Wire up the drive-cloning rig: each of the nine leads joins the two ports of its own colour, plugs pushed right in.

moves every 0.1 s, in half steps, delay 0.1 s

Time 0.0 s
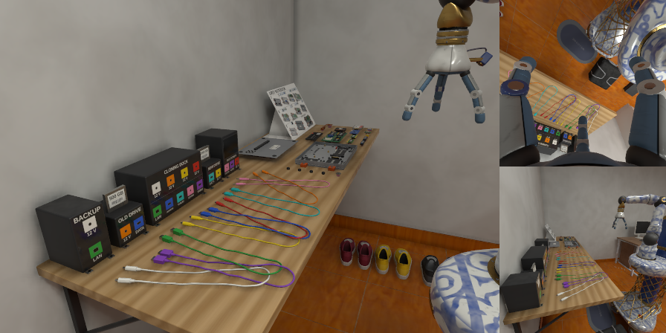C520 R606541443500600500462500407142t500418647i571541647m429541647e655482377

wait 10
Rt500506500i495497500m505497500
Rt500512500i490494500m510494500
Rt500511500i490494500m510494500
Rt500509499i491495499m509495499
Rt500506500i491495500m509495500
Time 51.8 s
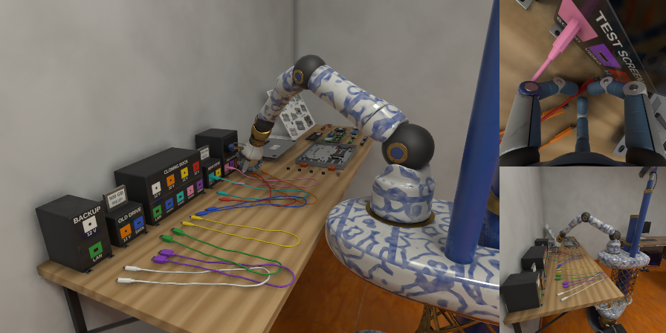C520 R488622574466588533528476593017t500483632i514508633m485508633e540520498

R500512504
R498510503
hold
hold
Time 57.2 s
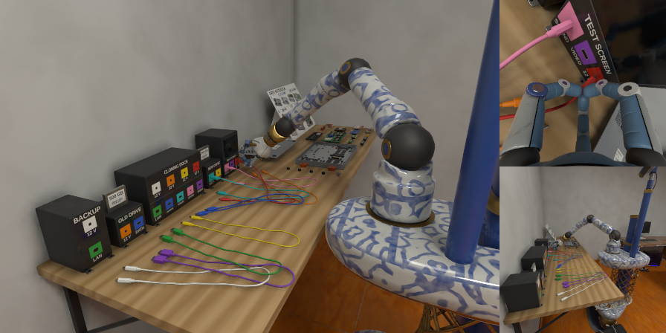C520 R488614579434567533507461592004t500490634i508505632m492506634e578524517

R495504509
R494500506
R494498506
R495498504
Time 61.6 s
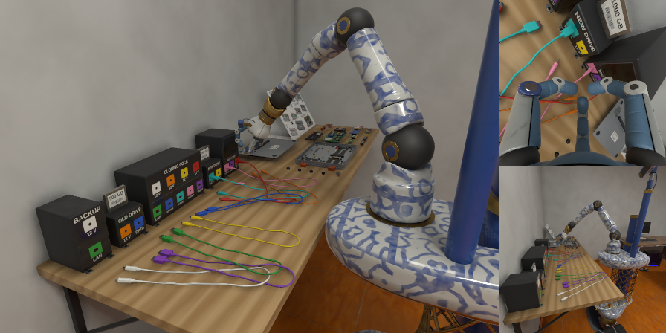C520 R487590545445579527502469595017t500483633i515508632m486508633e566492487

R463504407494498491500
R465504408495498490500
R463502407496496491500
R463502407497496493500
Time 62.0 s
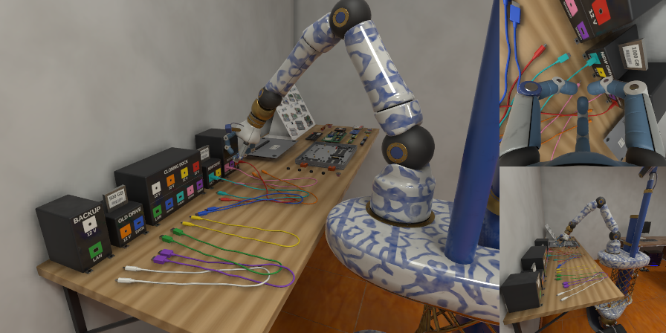C520 R480590524450583523498472596017t500483633i515508632m486508633e559487473

R465506408495498492500
R464510410496498491500
R464518410496496491500
R466530414495496492500
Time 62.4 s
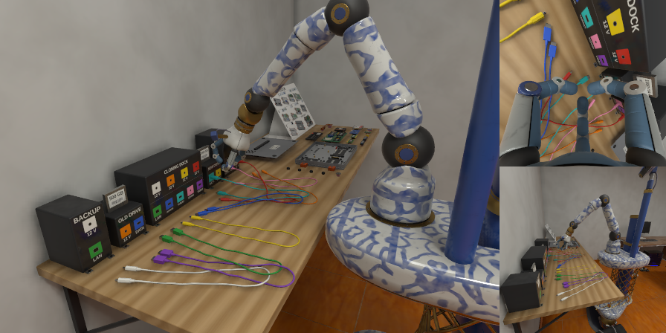C520 R472591502454587520494475597017t500483633i515508632m486508633e553485460

R467546419497498493500
R470560426497498493500
R473566432497496493500
R478562444
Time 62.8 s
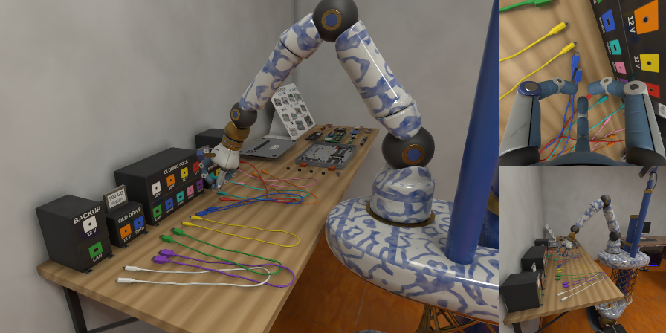C520 R466601484459589517491477597017t500483633i515508632m486508633e545488451

R481552458497498498500
R489538472497498498500
R492524486
R497514493
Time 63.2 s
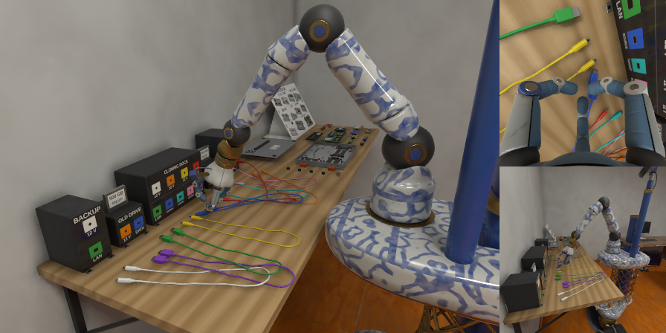C520 R462611475460590515489479597017t500483633i515508632m486508633e537493448

hold
hold
hold
hold
R489514507
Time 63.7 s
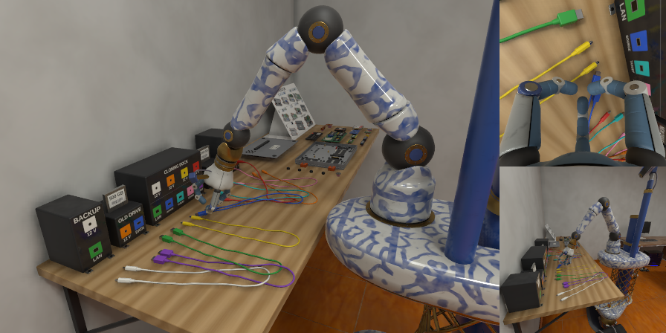C520 R462611474460590515489479597017t500483633i515508632m486508633e536494447

R480526509499500497500
R475536510499502497500
R472538511
R476530509
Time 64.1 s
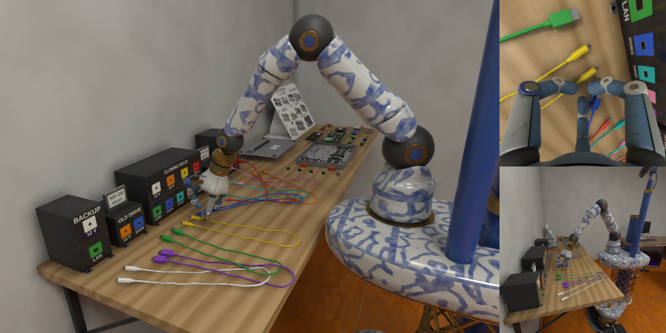C520 R458617475461591515490479597017t500483633i515508632m486508633e532497448

R484522507500500500500
R492512505
hold
hold
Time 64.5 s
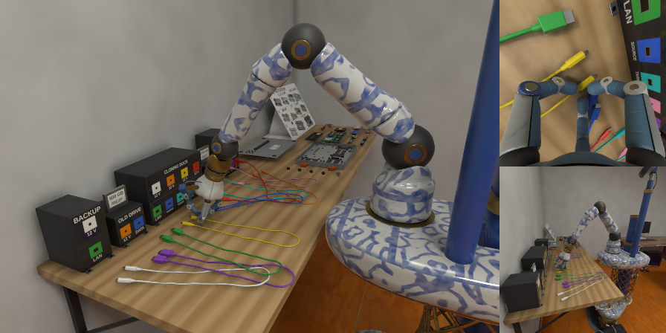C520 R455620476461591516490479597017t500483633i515508632m486508633e528502449

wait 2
R498510503502500501500
R495516504501500503500
R495516504
R497514505
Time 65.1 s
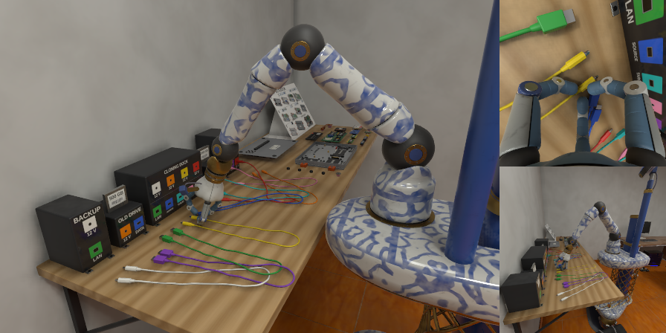C520 R454621476461590516490478597017t500483633i515508632m486508633e527502449

R498510503
hold
Rt500503500i498499500m503499500
Rt500505500i496498500m505497500
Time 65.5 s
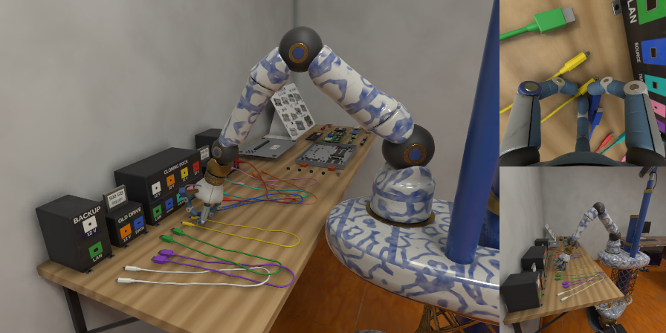C520 R454623476460590516490479597017t500483633i515508632m486508633e526503450

hold
R501506503t500504500i496498500
R501508503t500500499i499500500m501499499
Rt500502498i497499498m504498497
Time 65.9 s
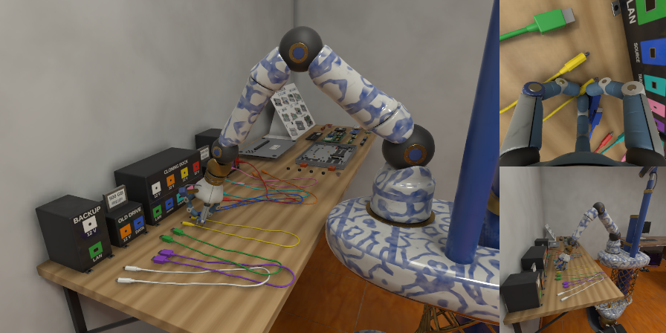C520 R454622476460590516490478597010t500487633i512507632m490506633e526503450

Rt500503497i496498498m505497496
R499502502t500503498
R498496503i498499500
R500490504t500503499i499499500m503497498
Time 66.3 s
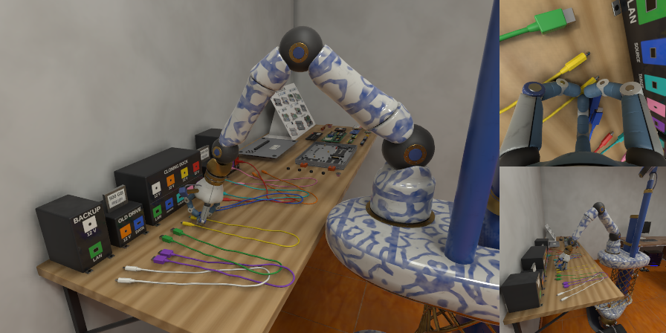C520 R454622476460590516490479597006t500488632i509505630m492506632e526503450

R501484503i501500501
R501476503t500501500m500498500
R500472504
R498474503
